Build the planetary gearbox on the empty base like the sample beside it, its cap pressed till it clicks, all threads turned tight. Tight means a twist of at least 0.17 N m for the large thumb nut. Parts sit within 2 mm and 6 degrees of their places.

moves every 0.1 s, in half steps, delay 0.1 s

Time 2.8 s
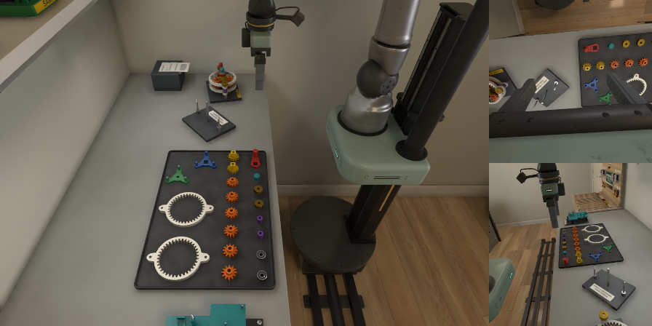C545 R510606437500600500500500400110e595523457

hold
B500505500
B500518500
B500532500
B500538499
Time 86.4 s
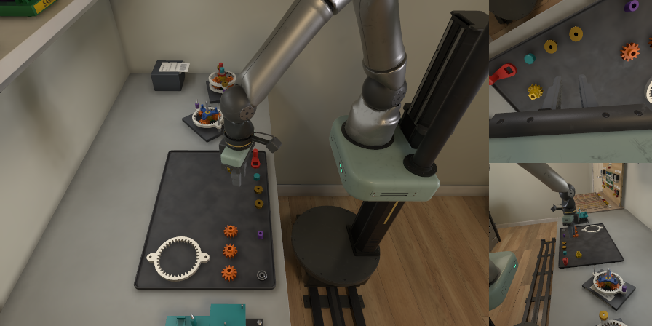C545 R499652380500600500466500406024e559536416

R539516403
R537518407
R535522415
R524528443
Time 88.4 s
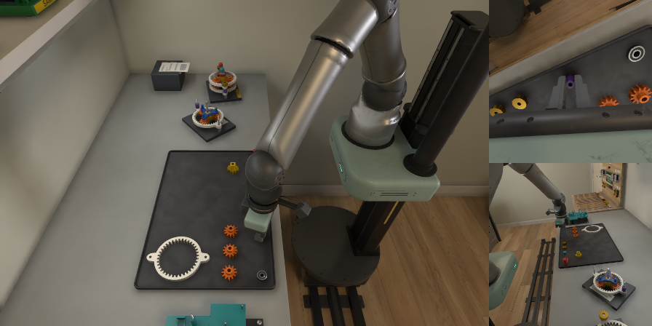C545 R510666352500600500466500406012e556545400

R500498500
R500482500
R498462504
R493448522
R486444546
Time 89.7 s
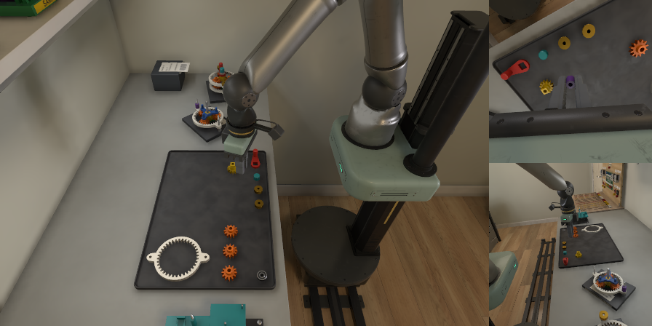C545 R497646397500600499466500406012e563532426

R468480601
R468480601
R468478603
R468480601
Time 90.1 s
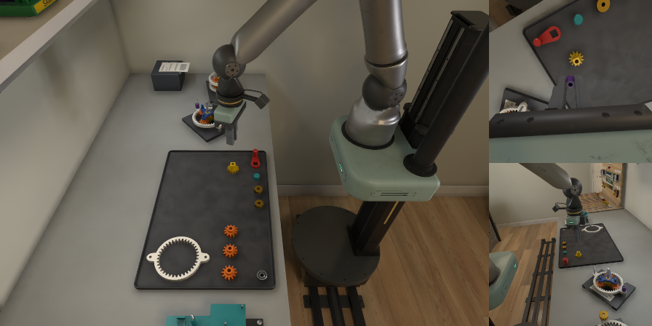C545 R490641420500600500466500406012e563531433

R466484601
R468488603
R468492601
R471498597
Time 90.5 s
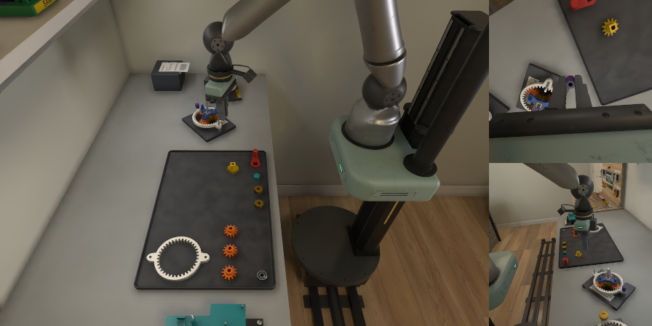C545 R483638442500600499466500406012e560532440

R477516573
R486532546
R493540520
R498538506
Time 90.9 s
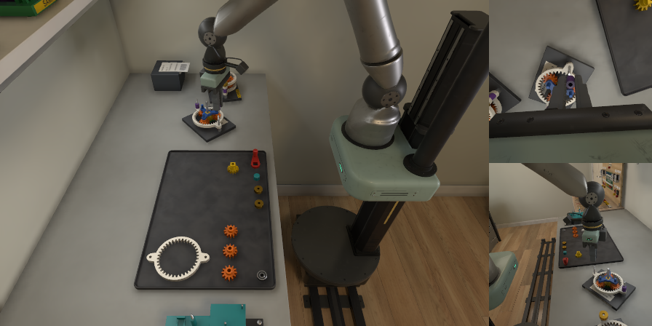C545 R480644454500600500466500406012e554535444

R500524500
hold
hold
hold
hold
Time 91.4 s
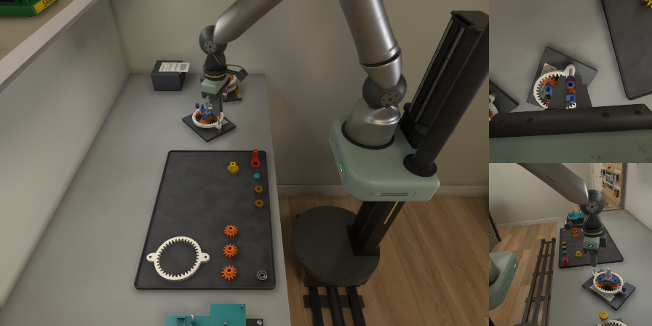C545 R480647454500600500466500406012e552535444

R498500500
R498502500
hold
R500504500
R500508500
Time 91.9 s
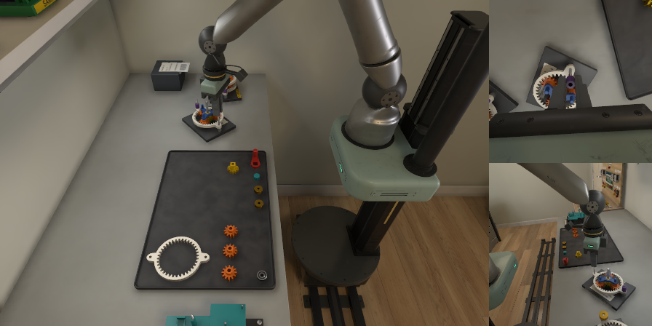C545 R479648454500600500466500406012e552536444

R500510500
R500512500
R500510500
R500510500
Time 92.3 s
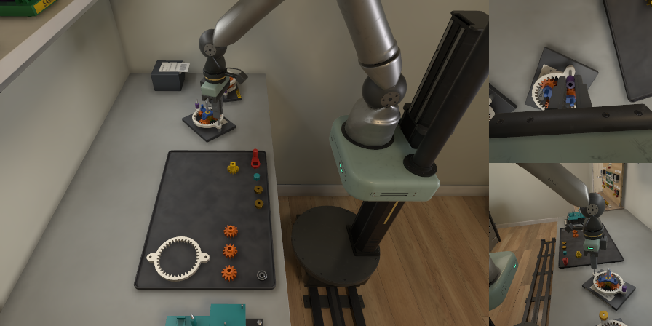C545 R479650454500600500466500406012e551536444

R500510500
R500512500
R500508500
hold
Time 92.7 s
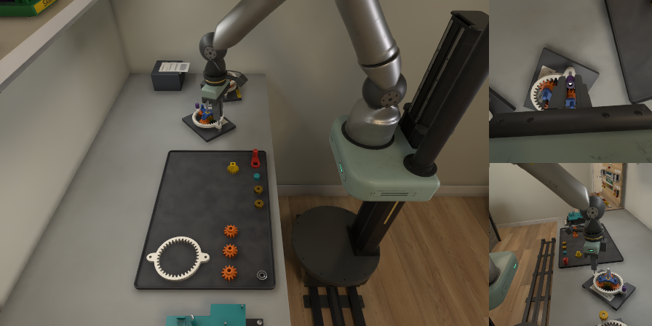C545 R479651454500600500466500406012e550537444

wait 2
R500500500
hold
R502500500
hold
R502502500
hold
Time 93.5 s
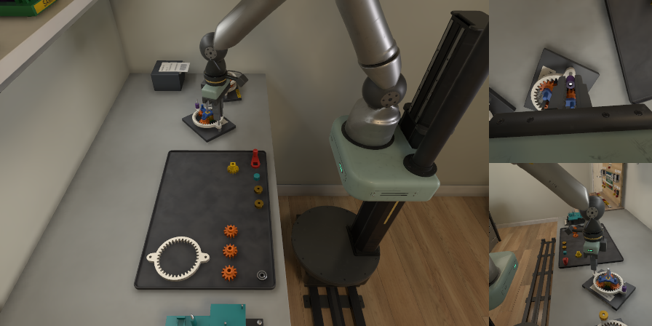C545 R480652454500600500466500406012e550537444

R500502500
hold
R500502500
R500502500
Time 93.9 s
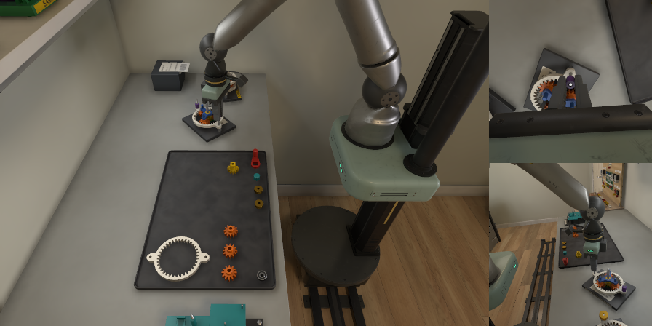C545 R480652454500600500466500406012e550537444

hold
hold
hold
R500512500
R500522500
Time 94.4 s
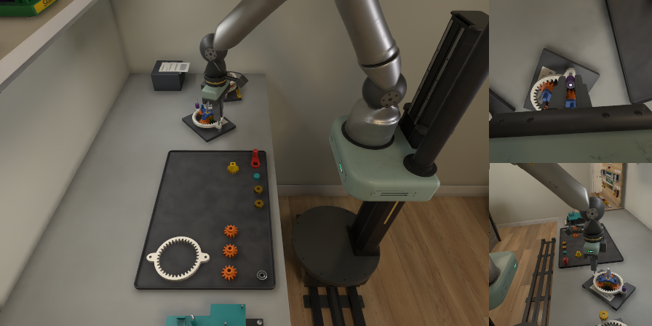C545 R480653454500600500466500406012e549537444

R500524500
R500520500500500500510
R500514500500500500509
hold
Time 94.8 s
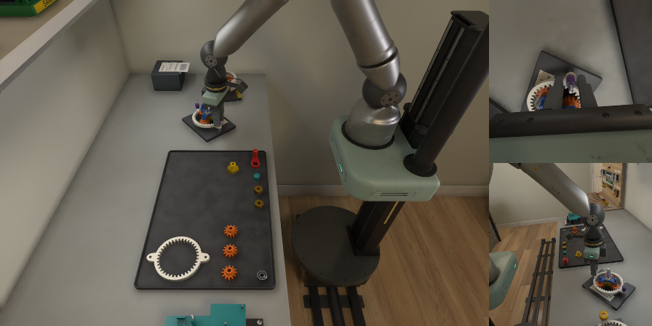C545 R480658454500600500466500406021e547539444

hold
R500496500
R500480500
R498458500
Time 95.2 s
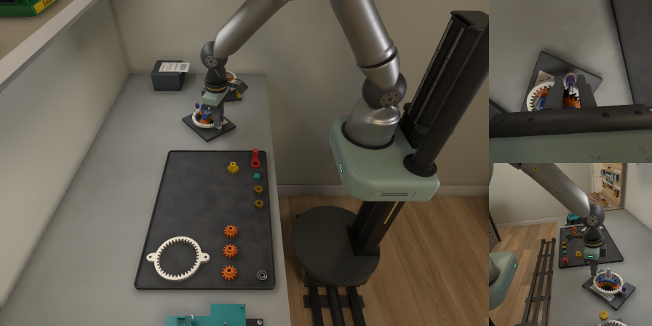C545 R480656454500600500466500406021e548538444

R498434500
R500420494500500500528
R497436472500498500500
R492466446500494500540
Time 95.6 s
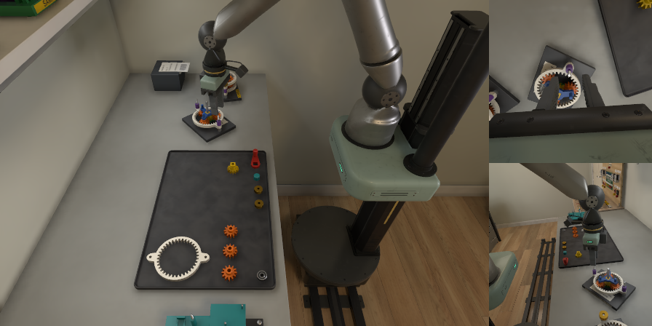C545 R479641451500600500467500406049e555534443

R487492417500492500540
R486502399500492500535
R484508393500492500500
R484512393500492500500
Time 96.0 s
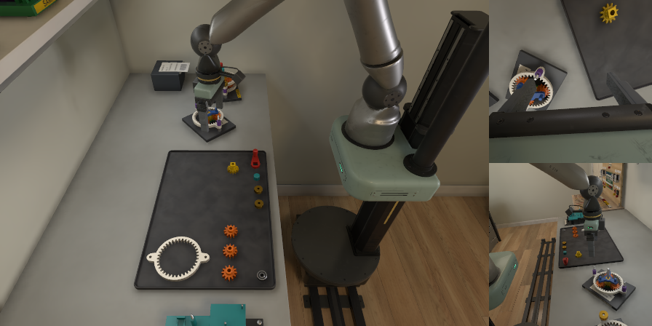C545 R476640431500600500473500404110e553535436

R486516393500490500500
R486518393500490500500
R486518393500492500500
R484518395498492500500
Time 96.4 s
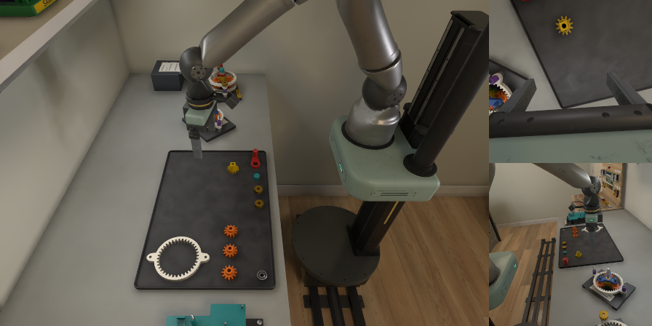C545 R472644407500600500479500402110e548540427

R484520395498490500500
R486520395500490500500
R486518393500492502500
R484518393500492502500
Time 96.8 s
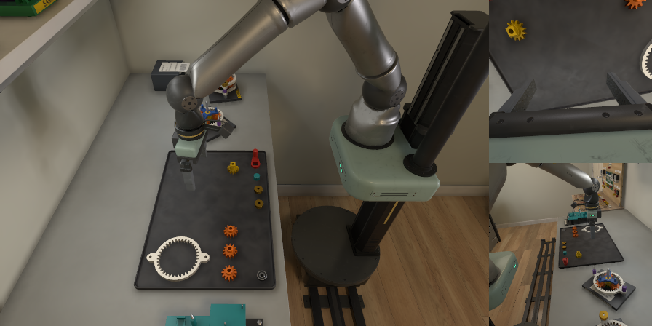C545 R469648383500600500486500401110e542547416

R484518395500490500500
R486520395498490500500
R486520395498492500500
R484518395500492500500
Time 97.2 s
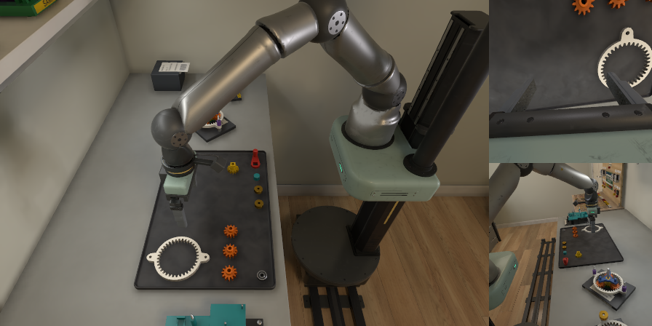C545 R465652359500600500493500400110e536559404

R484522395500490502500
R487526403498492502500
R490530436498496500500
R493532468500498500500
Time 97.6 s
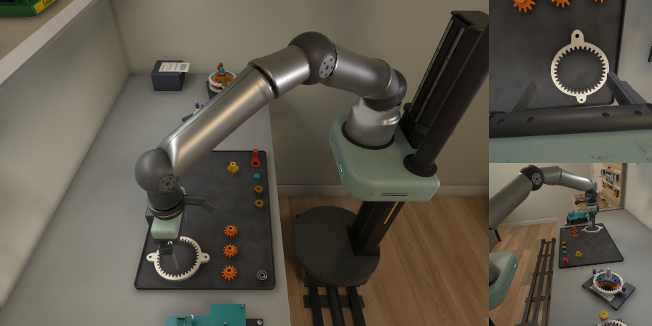C545 R462658340500600500499500400110e531575393

R498520488
hold
hold
hold
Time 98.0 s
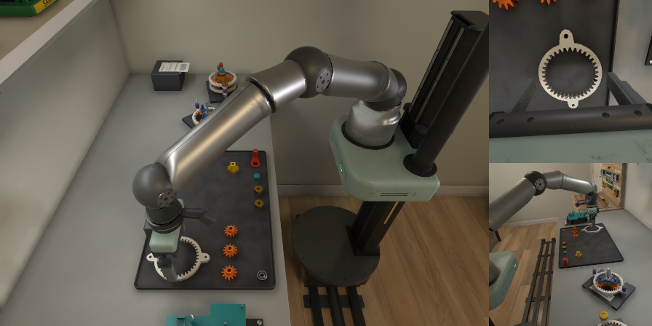C545 R462661338500600500499500400110e531578391

R500500500
R500506500
R500516500
R500522500500498500500
R498522500
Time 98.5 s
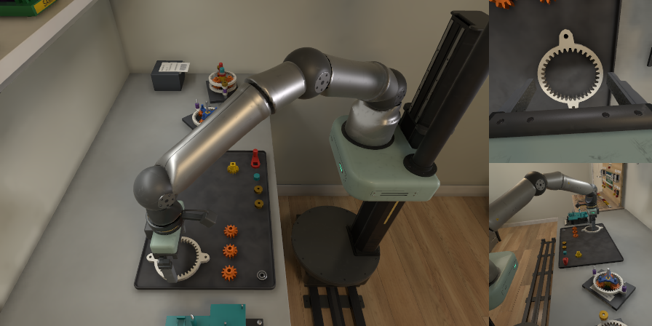C545 R462664338500600500500500400110e530579391

R498520500
R500516500
R502510500
hold
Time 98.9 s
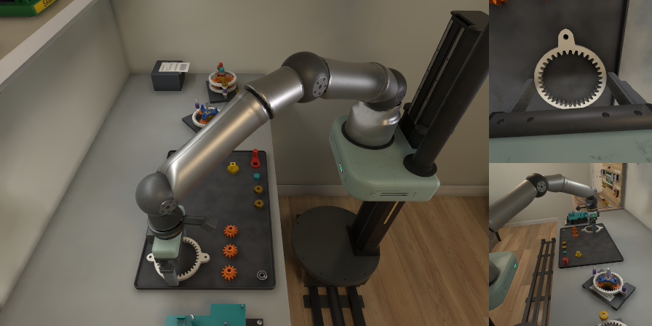C545 R462667338500600500500500400110e530580391

hold
R498500500500500500484
hold
R500500500
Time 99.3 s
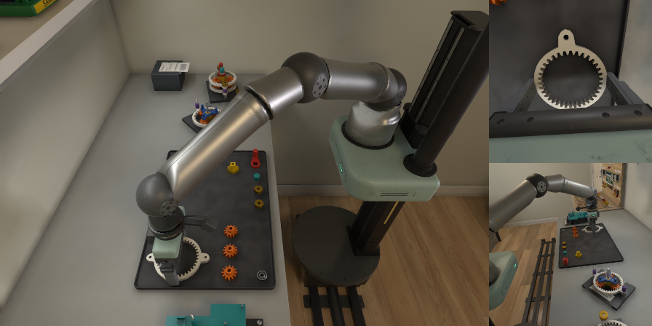C545 R462667338500600500500500400106e530580391

hold
R500496500
R500480500
R500462504
R501450522500504500500
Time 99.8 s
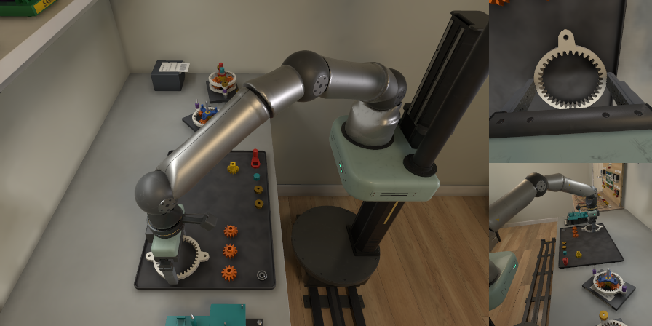C545 R462663338500600500500500400106e530578391

R502446546500510500500
R503456574500516500500
R507474596500520500500
R506484606500520500500
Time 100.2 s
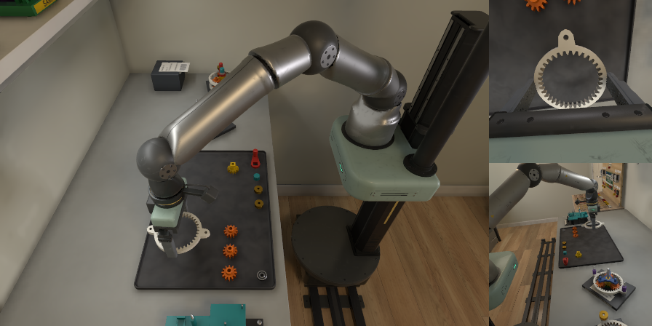C545 R463654354500600500489500401106e534564400

R504482608500520500500
R504482604500520498500
R506482604500520498500
R506482606502520500500
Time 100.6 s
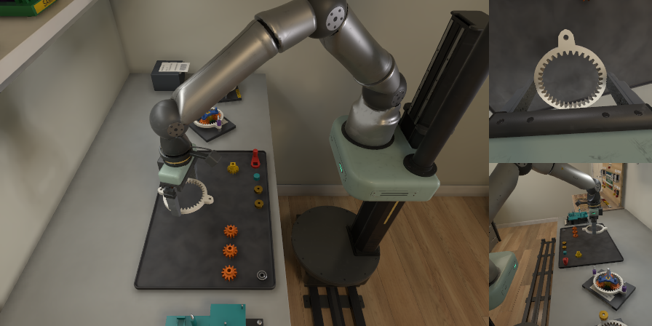C545 R464650377500600499473499404106e538552412

R504482606502522500500
R504484604500522500500
R504482606500520500500
R506482606500520498500
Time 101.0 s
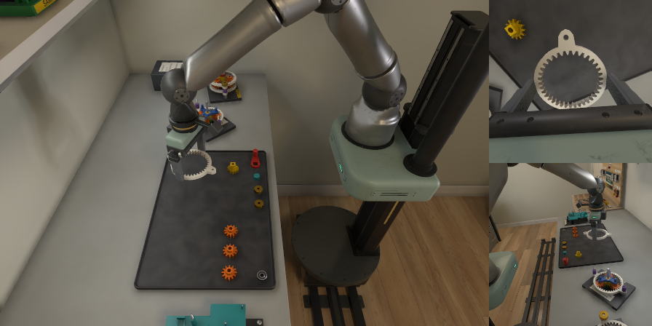C545 R465646401499600500458499409106e543544422

R506482604500520498500
R504482604500520500500
R504482606502522500500
R506484606502522500500
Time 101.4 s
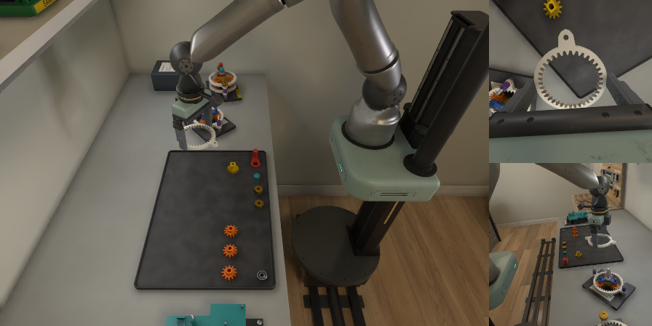C545 R467642425500600500444500417106e546540431

R506486604500520500500
R506488606500520500500
R504492606500520500500
R504494604500520500500
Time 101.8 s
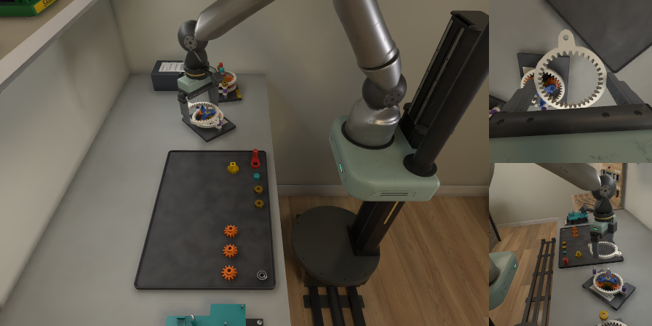C545 R468639449500600500431499427106e548538440

R504500598502520500500
R503516574502516500500
R502534546500508500500
R501542522500504500500
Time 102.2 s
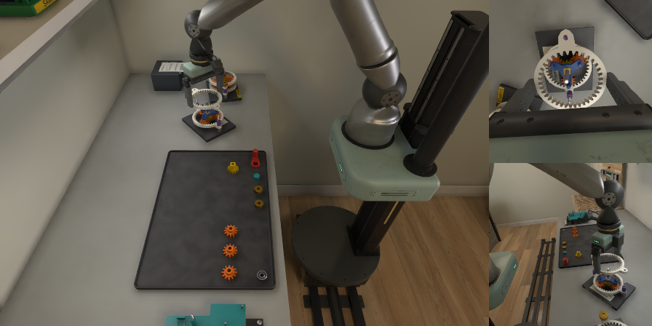C545 R469643466500600500423500436106e546540445

R500538506
R500522498
hold
hold
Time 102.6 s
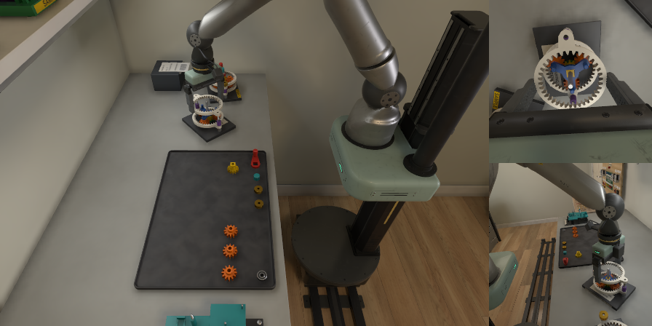C545 R469648466499600500423500436106e543541445

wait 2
R500502500
R500504500
R500508498
R500510498
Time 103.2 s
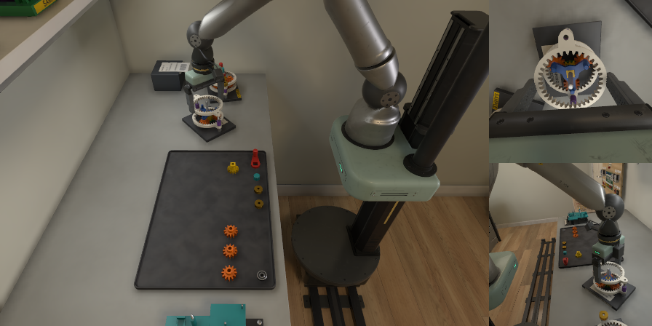C545 R469649466500600500423500436106e543542445

R498510500500498500500
R498510500
R500510500
R500510500
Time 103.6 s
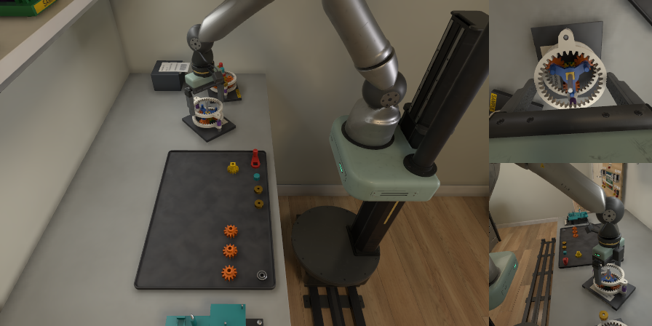C545 R469651466500600500423500436106e542543445

R500510500
R500508500
R500506500
R500504500
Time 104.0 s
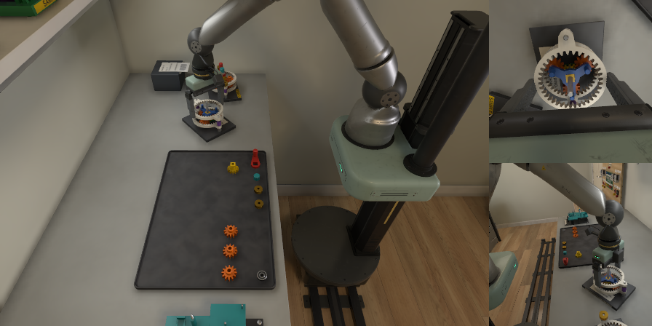C545 R469653466499600500423500436106e541543445

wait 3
R502502500
R502502502
hold
hold
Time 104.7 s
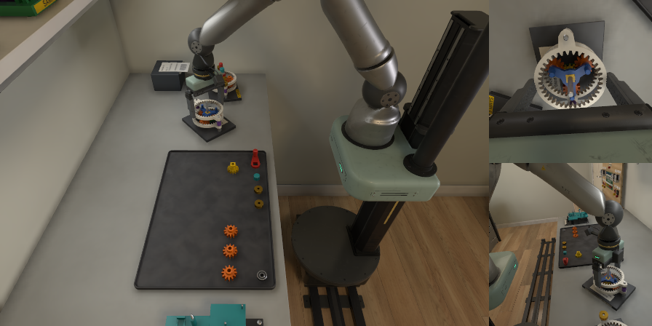C545 R469653466499600500423499436106e541543446

R500502500
hold
R500502500
hold
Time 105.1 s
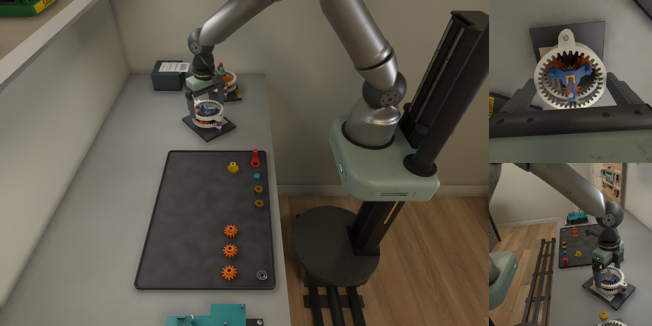C545 R469654466500600500423500436106e541543446

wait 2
R500502500
R500504500500500500510
hold
R502498500
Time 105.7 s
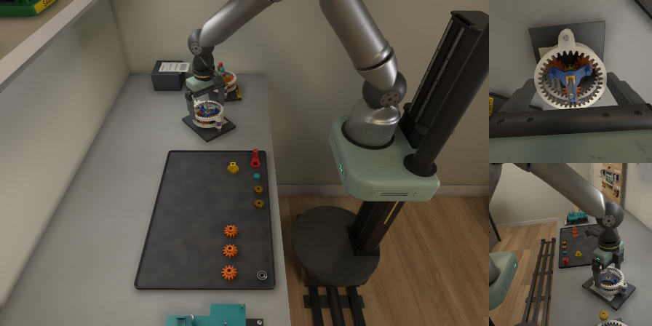C545 R469654466500600500423500436110e541543446

R502482500
R500464500
R500444498
R504432492500500500475
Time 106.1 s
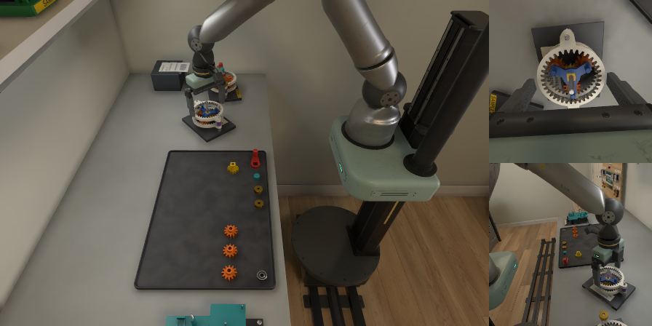C545 R470649466500600500423500436110e544541445

R515450473500498500500
R528478449500494498461
R539494427500492498500
R545500414500492500478
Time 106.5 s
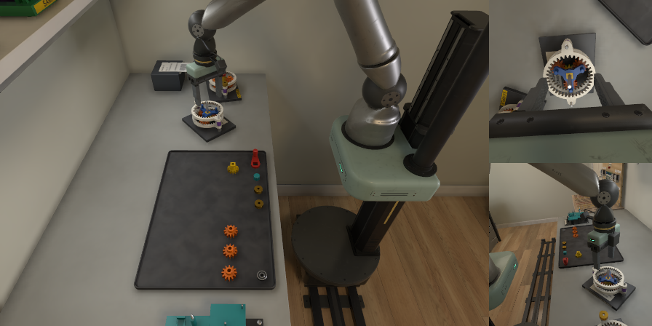C545 R474640458500600500425500434054e552535441

R549508410500492500500
R547512410500492500500
R547514412500492500500
R547518412500490500500
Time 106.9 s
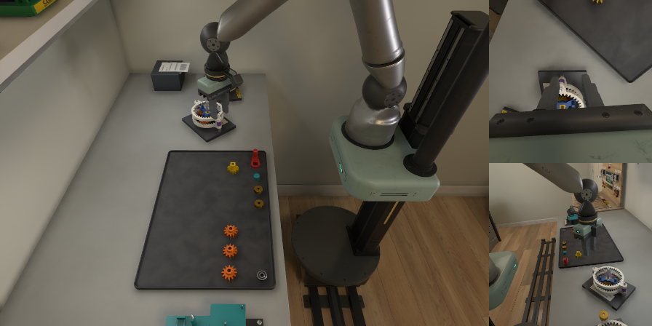C545 R484641438499600500429500429034e560531436

R547520412500490500500
R547520412498492498500
R547520412498492498500
R545520412500492500500
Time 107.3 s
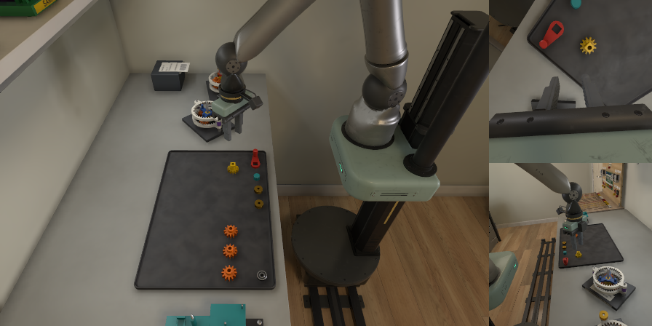C545 R495646418500600500435500424034e564530430

R547520412500492500500
R547522414500492500500
R545526418500492500500
R541528421498492500500
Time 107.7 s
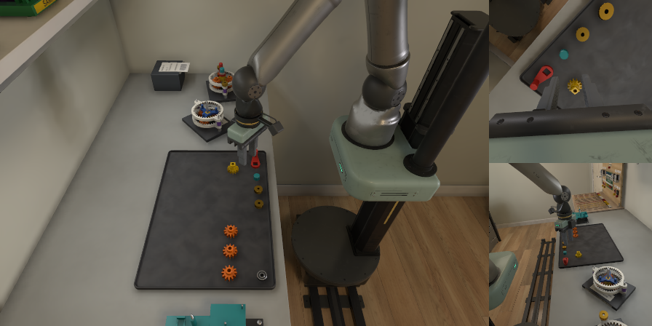C545 R505651398500600500439500420034e566531424

R528530449
R513530476500498500500
R504518490500498500500
hold
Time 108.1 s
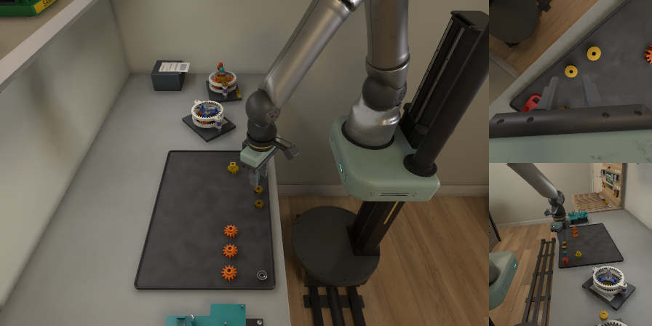C545 R510657389500600500442500418034e564533419

hold
R498500502
hold
hold
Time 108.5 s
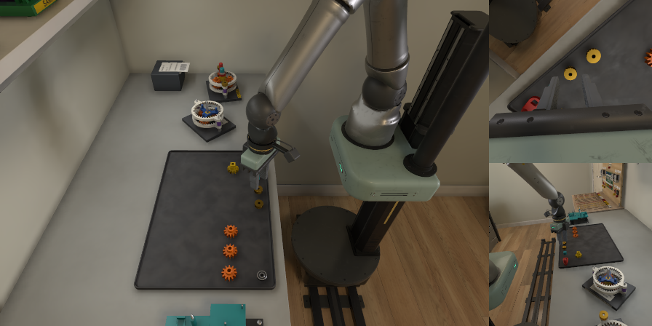C545 R510657389500600500442500418034e564533419

R500516500500500500497
R500534500
R498540500
R500536500
